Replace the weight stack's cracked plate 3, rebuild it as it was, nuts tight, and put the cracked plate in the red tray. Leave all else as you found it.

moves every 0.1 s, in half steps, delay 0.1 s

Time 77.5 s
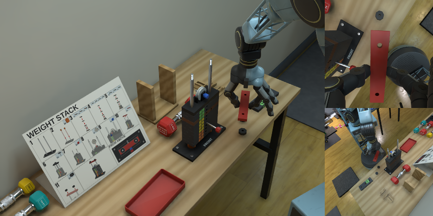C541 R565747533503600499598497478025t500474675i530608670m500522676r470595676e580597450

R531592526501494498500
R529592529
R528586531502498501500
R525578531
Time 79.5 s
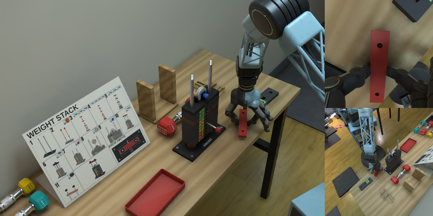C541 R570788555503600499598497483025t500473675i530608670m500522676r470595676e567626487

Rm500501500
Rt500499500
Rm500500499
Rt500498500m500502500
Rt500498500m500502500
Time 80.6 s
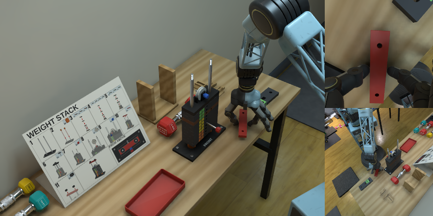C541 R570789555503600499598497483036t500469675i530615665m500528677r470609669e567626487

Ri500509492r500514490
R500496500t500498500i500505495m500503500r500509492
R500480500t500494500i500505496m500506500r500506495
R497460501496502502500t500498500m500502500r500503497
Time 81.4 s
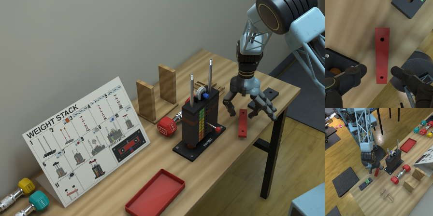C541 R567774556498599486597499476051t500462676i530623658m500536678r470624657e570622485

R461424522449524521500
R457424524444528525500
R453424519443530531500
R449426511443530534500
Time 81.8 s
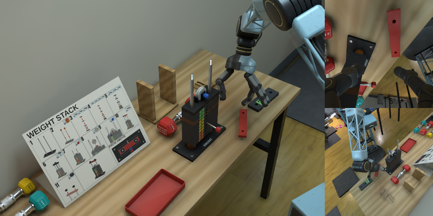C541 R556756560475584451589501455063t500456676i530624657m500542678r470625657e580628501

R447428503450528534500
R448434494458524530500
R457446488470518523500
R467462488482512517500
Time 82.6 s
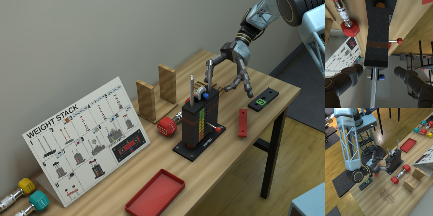C541 R543738558447555436578501437063t500456676i530624657m500542678r470625657e589632510

R483500482
R467502463
R453500444
R449500439e472474459
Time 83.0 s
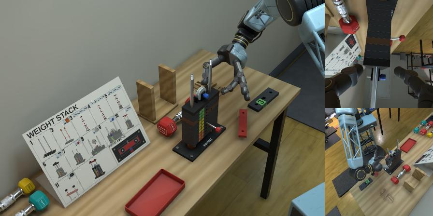C541 R537739551446554435578502437063t500456676i530624657m500542678r470625657e587629506

R452500443
R459500453t500502500m500499500
R471500464m500497500
R479500474t500511498i500496504m500484497r500496504
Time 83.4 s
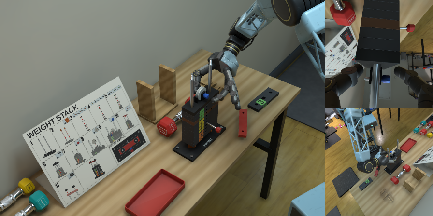C541 R528739542447555435578502437062t500456676i530624657m500542678r470625657e583626501

R487500487t500502500i500500499m500498500r500501500
Rt500508499i500498501m500490499r500498502
R502500501t500497501i500502498m500506502r500501499
Rt500499501m500498501
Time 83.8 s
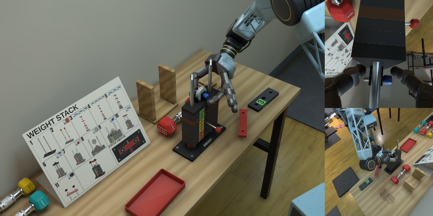C541 R526739539447555435578502437048t500462675i530623658m500533677r470622659e582625499

Rm500497501
Rm500496500
Rm500495500
Rm500495500
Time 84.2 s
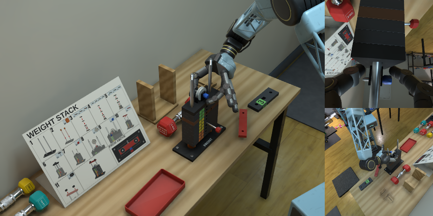C541 R526739539447555435578502437048t500460676i530625657m500531678r470622659e582625499

hold
Rt500501500m500499500
Rt500513497i500497503m500484495r500501499
Rt500524493i500493506m500468487r500497502
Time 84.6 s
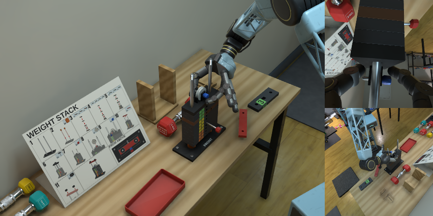C541 R526739539447555435578502437044t500461676i530624657m500528678r470622659e582625499

Rt500532489i500493506m500457479r500493505
Rt500527491i500492506m500461480r500492506
Rt500526491i500492506r500494504
Ri500492506r500498502
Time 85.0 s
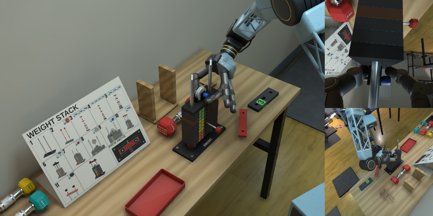C541 R526739539447554435578501437032t500468674i530615665m500523677r470609670e582625499

Ri500492505
R499494502i500492505r500502499
R499484502i500492505
R500468500i500492505
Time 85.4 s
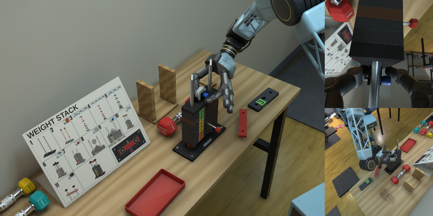C541 R526739539447555435578501437032t500468674i530607670m500523677r470609669e582625499

R500450500i500492504
R502434501
R502420501
R502404501i500496501m500460479r500501499
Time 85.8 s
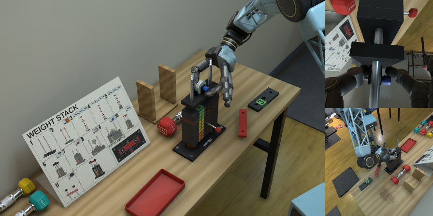C541 R526729539447555435578501437031t500469675i530598675m500523677r470607671e584620496

R502400501e517460463
R502402501
R500406500
R502406501
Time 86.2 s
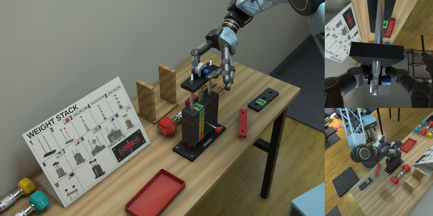C541 R526710539447555436578501437031t500469675i530594676m500523677r470604673e588612489

R503410499
R503424499
R502438501
R503460502
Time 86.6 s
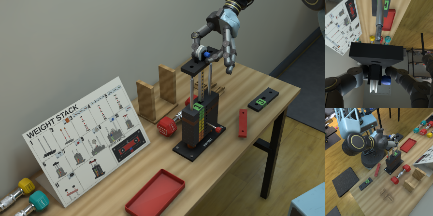C541 R526693539447555436578501437031t500468675i530594676m500523677r470604673e593606483

R502480501
hold
hold
R503494499
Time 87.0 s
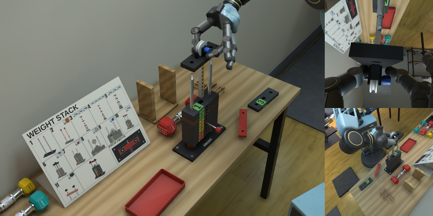C541 R526690539447555435578501437031t500468675i530594676m500523677r470604673e594605482

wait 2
R503492499
R503492499502500501500
hold
R503494499
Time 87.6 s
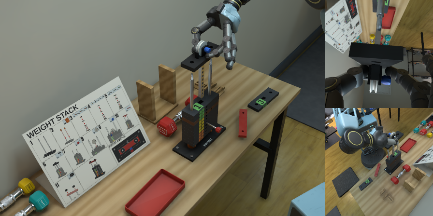C541 R526690539447555436578502437031t500468675i530594676m500523677r470604673e594605482

hold
hold
R488488514500504500500
R470484533499508502500
R453480552501512503500
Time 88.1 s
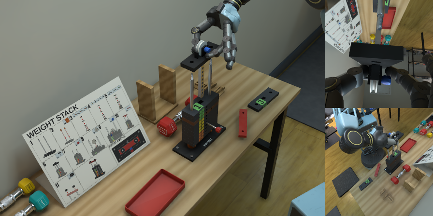C541 R524689541446555437576501436031t500468675i530594676m500523677r470604673e593606484

R441478566501514503500
R435482575502516501500e470542538
R434496581501520503500
R438516581501520503500
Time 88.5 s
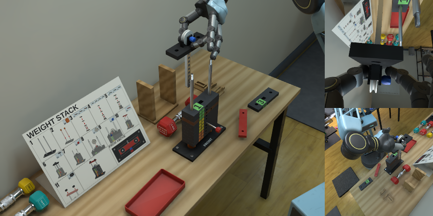C541 R513687554440555441571502429031t500468675i530594676m500523677r470603673e589612489

R445532578501520503500
R449552572501520503500
R451568561501518503500
R459580550501516503500
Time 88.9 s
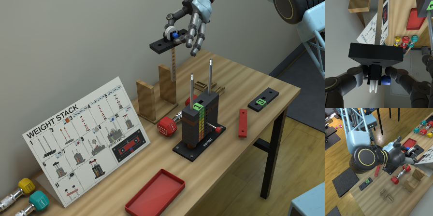C541 R499697572432554451560501420031t500468675i530594676m500523677r470603673e582628502

R465588541501514503500e474556528
R468592534502512501500
R468594529502510501500
R472590524
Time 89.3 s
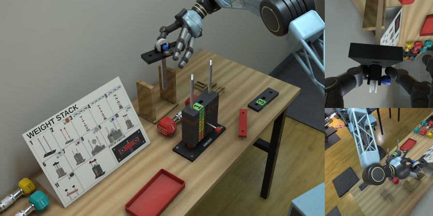C541 R490717581428554456553501415031t500468675i530594676m500523677r470603673e577642509

R477586520
R483568515
R489546509502502501500
R495518504
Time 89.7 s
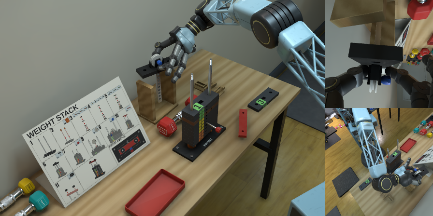C541 R485734584427554457552501414031t500468675i530594676m500523677r470603673e575652514

hold
R503492499
hold
hold
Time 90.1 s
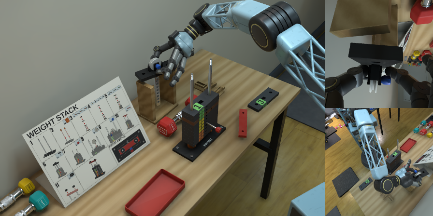C541 R484737585427554458551502414031t500468675i530594676m500523677r470603673e574654515

hold
R504506501502500501500
R506518502502500504500e493512503
R506520502e492514504
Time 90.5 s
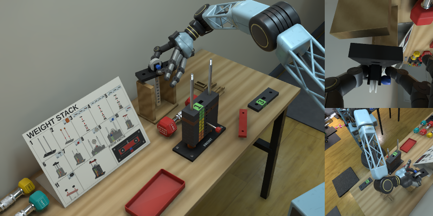C541 R485739585427554458551503414031t500468675i530594676m500523677r470603673e574654515

R501518498500500500500i500501500m500461480r500506496e498508503
R501506498t500517494i500508497m500473487r500510493
Rt500503499i500519490m500496497r500516488
Rt500492501i500522487m500514501
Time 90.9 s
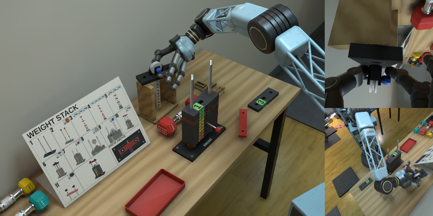C541 R485742585426553458551502414032t500468675i530602673m500523677r470608670e573657516

Rt500490501i500519487m500518501
Rt500489501i500515489m500520502r500507494
Rt500490501r500507495
Rm500502500
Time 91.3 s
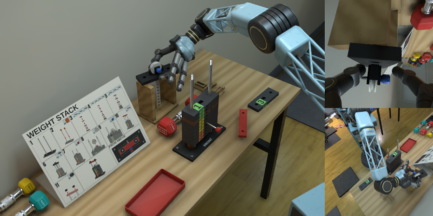C541 R485742585426553458551503414057t500460676i530622660m500540678r470614666e573657516

Rm500498500
Rt500501500m500497500r500505496
Rt500503500r500505496
Rr500505496
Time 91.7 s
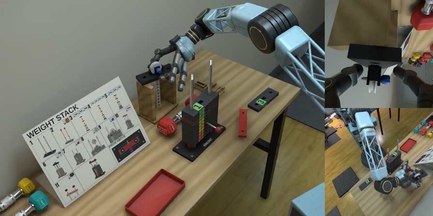C541 R485742585426553458551503414061t500456676i530624657m500540678r470619662e573657516

Rr500505495
Rt500502500
hold
R500500500
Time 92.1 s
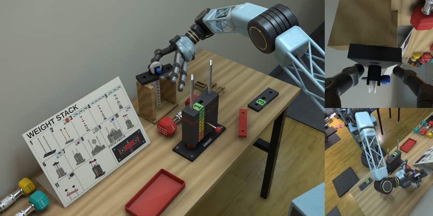C541 R485742585426553458551503414059t500458676i530624657m500539678r470623658e573657516

Rt500502499
hold
R500500500
hold
Rt500501500
R508498506t500497500m500503500
R523496516t500493500m500506500
R545492530t500492500
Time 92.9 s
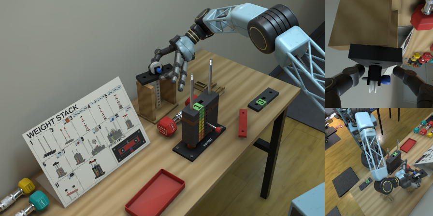C541 R486742586426553458551503414059t500458675i530624657m500540678r470624657e574657516

R561490541t500494500
R572488544t500499500m500501500
R579486544
R585488528e532494517
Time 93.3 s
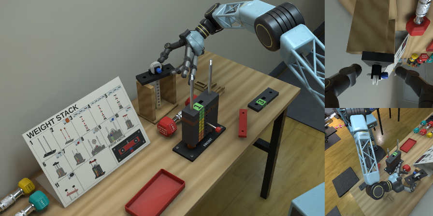C541 R500740594426553458551503414069t500452675i530624657m500545678r470624657e582658522

R592494504500496500500
R592500478500492500500
R592504461498486499500
R584512448498482496500
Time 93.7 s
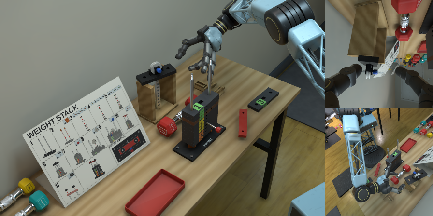C541 R517739595427553457553503415069t500453675i530625657m500545678r470624657e587653522

R574514437498478496500
R564516427498476496500e497476486
R556518420498474496500
R543520415499476494500
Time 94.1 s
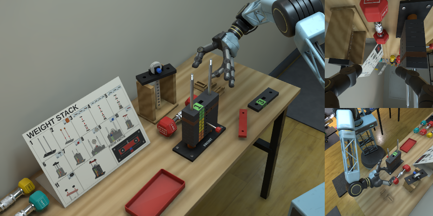C541 R533741582434553447564502423068t500453675i530625657m500545678r470624657e590646519

R533516416498476496500
R522514425498480496500
R509512443498484496500
R503508463498488496500
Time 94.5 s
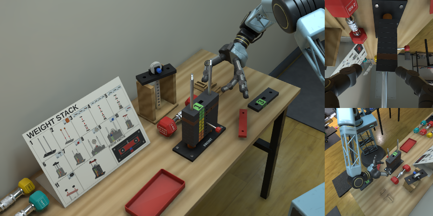C541 R541745564444554437574500433068t500453675i530625657m500545678r470624657e588640515

R501504484
hold
hold
hold
